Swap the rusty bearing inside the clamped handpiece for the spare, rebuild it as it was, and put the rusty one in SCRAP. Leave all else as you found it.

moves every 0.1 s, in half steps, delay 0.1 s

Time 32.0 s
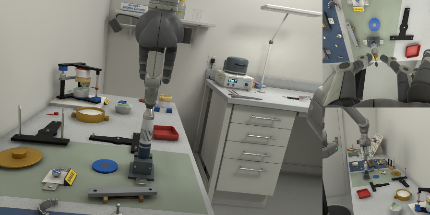C514 R500532395501600508511492599021t500477676i530624657m500521678r470622660e571396379

R501500498500606500500
R501498498500608500500e488504498
R500498500500590500500
R499500502500566500500
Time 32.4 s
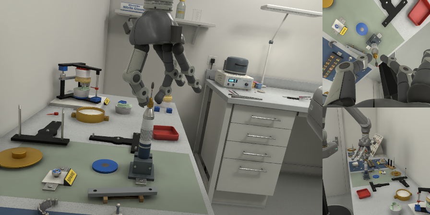C514 R500532395506600505579492560021t500477676i530624657m500521678r470622660e568396378

R500500500500538500500
hold
hold
hold
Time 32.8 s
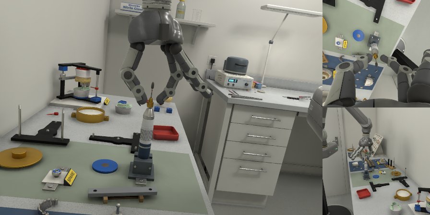C514 R500532395507600502595492532021t500477676i530624657m500521678r470622660e567397377

hold
Rt500505500m500496500r500503497
hold
Rt500505500m500496500
Rt500505500m500496500
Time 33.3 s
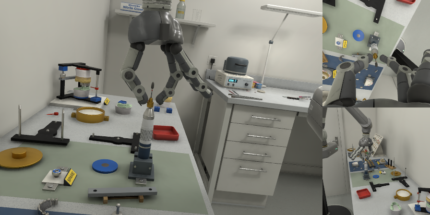C514 R500532395507600502594492532016t500480676i530624657m500519678r470621660e567397377

Rt500499500m500496500
Rt500499500m500496500
Rm500496501
Rm500496501
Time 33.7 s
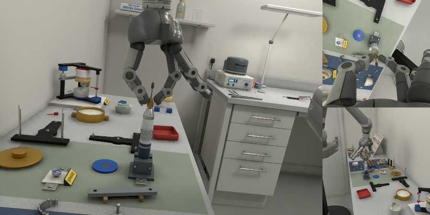C514 R500532395507600502594492532011t500481676i530624657m500515678r470621661e567396377

Rm500495500
Rt500502500m500497499
Rt500506498i500498502m500493496r500502498
Ri500494505m500493496r500499500
R500502500500492500500t500506498i500493506m500493497r500498501
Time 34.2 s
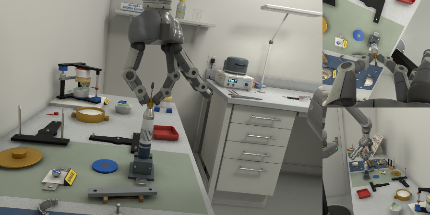C514 R501532395507600502594492532007t500481676i530624657m500511678r470620661e567396377

R500502500500470500500i500494505r500499501
R500500500500442500500i500494504
R500500500500414500500r500502498
R500502500500398500500i500496503e513498509
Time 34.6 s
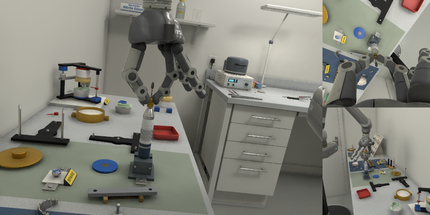C514 R500532395507600504584492553005t500482676i530616664m500510677r470616665e568396377

R500502500500394500500i500497502
R500502500500396500500i500497502r500497502
R500502500500398500500r500495503
R500502500500400500500e519500515
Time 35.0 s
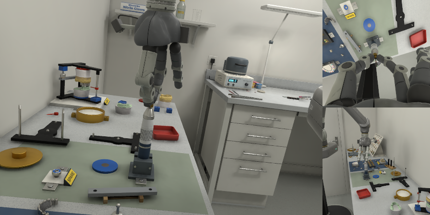C514 R500532395502600508522492597004t500483676i530611667m500510677r470616664e571396379

R500502500500400500500
R500502500500400500500
R500502500500402500500
R500502500500404500500e519506531
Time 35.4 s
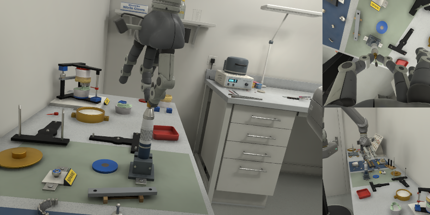C514 R500532395496600507448492585004t500483675i530611668m500510678r470611667e575395381

R500502500500402500500
R500502500498402499500
R500502500498400499500
R500502500500400500500e520520554
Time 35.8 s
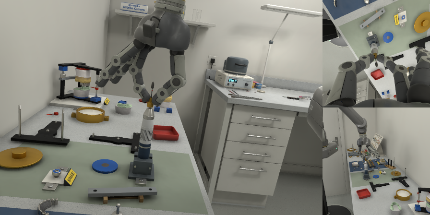C514 R500532395492600502404492526004t500483675i530611668m500510678r470611667e579397388

R500502500500402500500
R500502500498402499500
R500502500498400499500
R500502500500400500500
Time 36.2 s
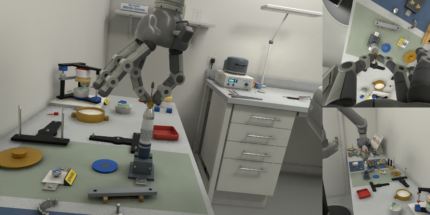C514 R500532395493600496412492453004t500483675i530611668m500510678r470611667e583402400

R500502500500400500500e508536557
R500502500500400500500
R500502500500400500500
R500502500501400498500
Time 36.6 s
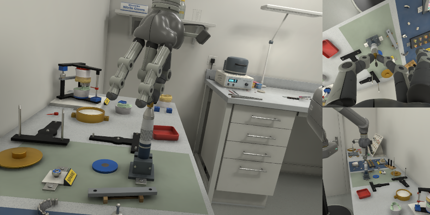C514 R500531395497600492470492405004t500483675i530611668m500510678r470611667e584409412

R500502500501402498500e492532536
R500502500500402500500
R502502501500400500500
R500502500501404498500
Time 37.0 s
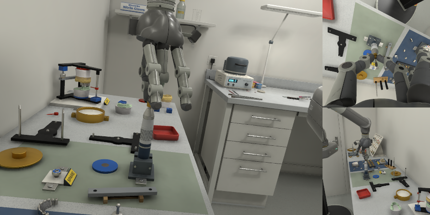C514 R500531395503600493544492411004t500483675i530611668m500510678r470611667e583416419

R498502499501422498500
R500502500500444500500
R502502501500470500500e495510509
R500502500
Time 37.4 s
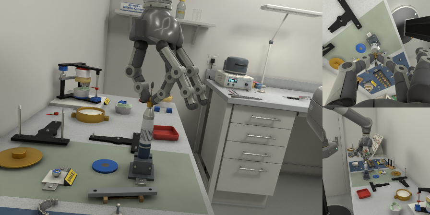C514 R500531395506600496587493451004t500483675i530611668m500510678r470611667e581418421

hold
hold
hold
R500490500
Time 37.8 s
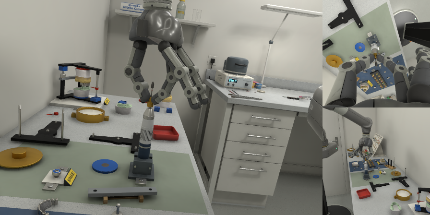C514 R500531395507600497589493455004t500483675i530611668m500510678r470611667e581419422

R500480500
R501484498
hold
R500500500
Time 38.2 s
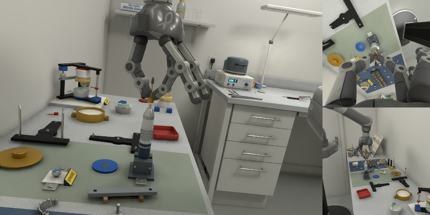C514 R501529395507600497589493455003t500483675i530611668m500510677r470611667e582418421

hold
hold
R502490501500514500500
R505484503500532500500
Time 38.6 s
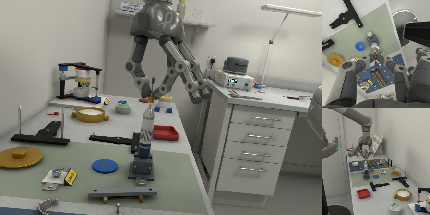C514 R501528395507600496588492454003t500483675i530611668m500510677r470611667e582418421

R512488507500560500500
R518500510500584500500
R516506509498596499500e525484484
R514508508498598499500e521482482
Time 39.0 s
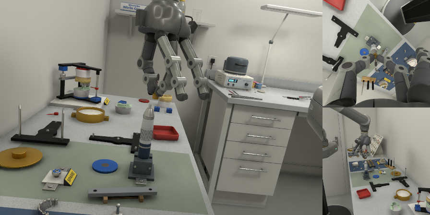C514 R503527396505600494562493422003t500483675i530611668m500510677r470611667e586414418

R512510507500600500500e518476476
R511508504500600500500
R511508504500598500500
R511510506500598500500
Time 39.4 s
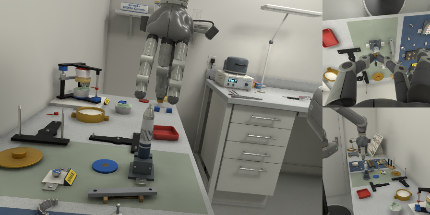C514 R506529397499600492481492402003t500483675i530611668m500510677r470611667e590409412

R511510504500598500500
R510508503500598500500
R510508503500598500500e492472448
R508510502500598500500e488474448
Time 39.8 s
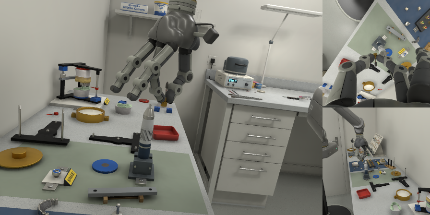C514 R508531398494600495425492434003t500483675i530611668m500510677r470611667e590401401

R510510503500598500500e482476445
R507510504500598500500e480478448
R508510502500598500500e479484454
R507510504502596501500e478488461
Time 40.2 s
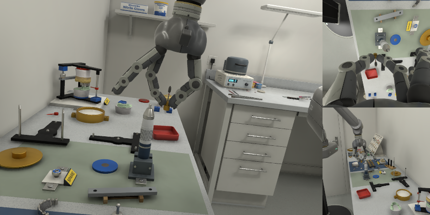C514 R510533399493600501401493513003t500483675i530611668m500510677r470611667e586396390

R507510504502594501500
R508510502500594500500
R508510502500594500500
R507512504500594500500
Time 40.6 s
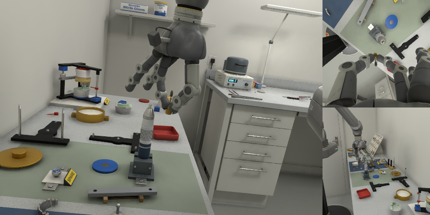C514 R511535400495600505428492569003t500483675i530611668m500510677r470611667e581394382

R507512504500594500500
R507514504500594500500e479504500
R509518505500586500500e481506506
R512522507500578500500e480508507
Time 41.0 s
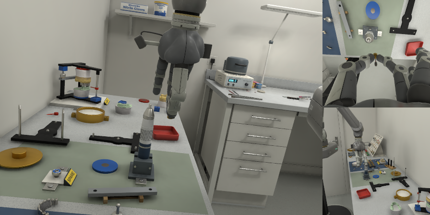C514 R513539401500600507501493600003t500483675i530611668m500510677r470611667e576395380

R521538512502554501500e477512517
R533564516502524501500e472520535
R536586517500504500500
R533596518
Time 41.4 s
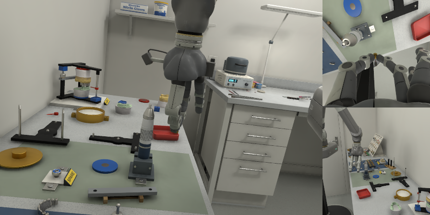C514 R519550404502600507533492594003t500483675i530611668m500510677r470611667e571398385

R526592512
R515582506
R507560504
R502536501
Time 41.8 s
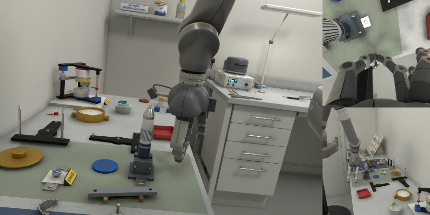C514 R524570406503600507532493594003t500483675i530611668m500510677r470611667e557407394

R500516500
hold
hold
hold
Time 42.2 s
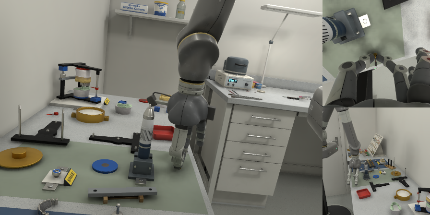C514 R523573407502600507532492594003t500483675i530611668m500510677r470611667e552410395

hold
Rt500503499m500496499
Rt500501500m500499500
Rt500499500m500501500
Rt500497500m500502500
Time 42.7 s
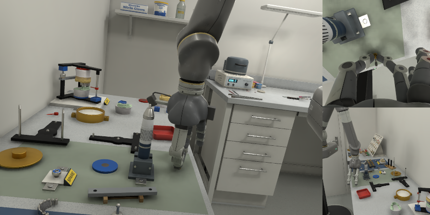C514 R523573407502600507532492594004t500483675i530611668m500510678r470611667e552410394

Rt500496500m500503500
Rt500495500i500501499m500505500r500501499
Rt500487500i500507495m500515500r500507495
Rt500491500i500510493r500510493
Rt500493500i500510493
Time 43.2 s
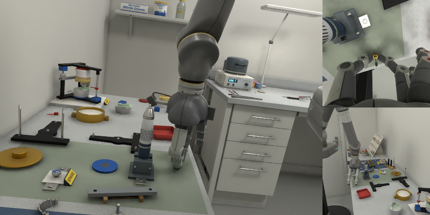C514 R523573407502600507532492594016t500477676i530612666m500517678r470613666e552410394

Ri500507494r500507495
R500494500i500504496m500502500r500504496
R500476500r500503497
R500454500i500502498e548474496
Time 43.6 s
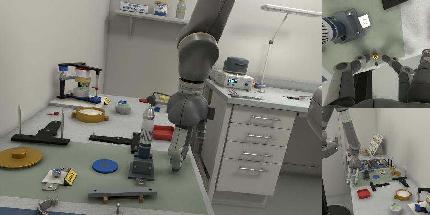C514 R523573407502600507532492594033t500471676i530622659m500527678r470623659e552410394

R500438500e562464491
R500428500e566462479
R495420497e566460467
R488416493i500501500e560464457
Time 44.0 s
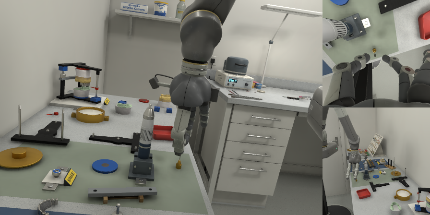C514 R523560407502600508532492594034t500470676i530624657m500527678r470624657e565402391

R477414488e550468450
R466416484e537474449
R451420478501500498500e522482455
R442428473e508490468
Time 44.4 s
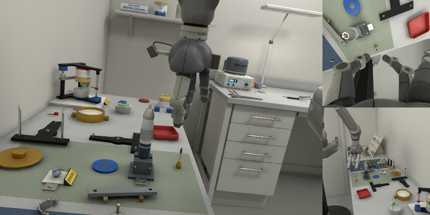C514 R519541404502600508532492594034t500470676i530625657m500527678r470624657e576395380

R433444468
R431462467
R444490474
R464520483
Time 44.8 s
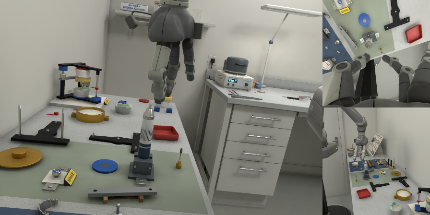C514 R505528398503600509532491594034t500470676i530625657m500527678r470624657e575394376

R483546493
R494560499
R500558500
R501546498
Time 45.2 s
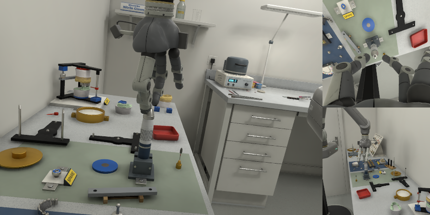C514 R500536395503600508532491594034t500470676i530625657m500527678r470624657e567398382

R501530498
R502518501
hold
hold
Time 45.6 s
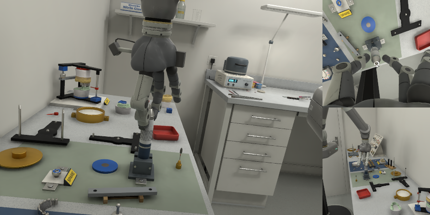C514 R500544395503600508532491594034t500470676i530625657m500527678r470624657e563400385

hold
R500500500
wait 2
Rm500499500
Rt500504500m500495500
hold
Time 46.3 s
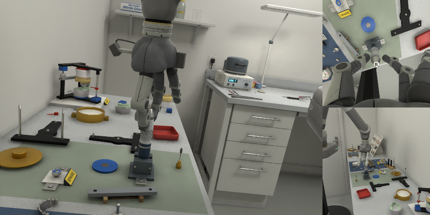C514 R500544395503600508532491594034t500470676i530625657m500527678r470624657e563400385

Rt500504500m500495500
Rt500504500m500495500
Rt500499500m500495500
R500500500t500499500m500495500
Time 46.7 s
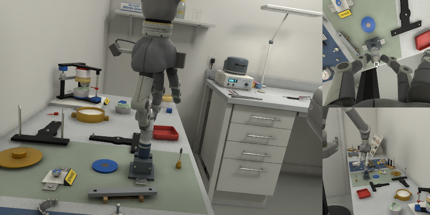C514 R500544395503600508532491594025t500474676i530625657m500522678r470624657e563400385

Rt500501500m500499500
Rt500513496i500498502m500484493r500497503
Rt500523491i500494505m500469484r500494505
Rt500528487i500492507m500460477r500493506
R500500500500486500500t500527488i500492506m500461478r500492506
